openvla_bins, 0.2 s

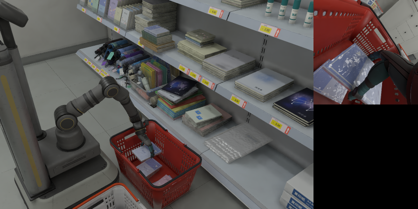R -57 278 1704, -4 85 52, 60 44 -67, 81, tips 13 -19 99, 18 95 101, 4 94 102. Base. Camera 1378, 0 -83 -56

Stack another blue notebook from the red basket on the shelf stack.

127 95 96 129 122 125 255 128 128 128 128 128 128 128 128 128 128 128 128
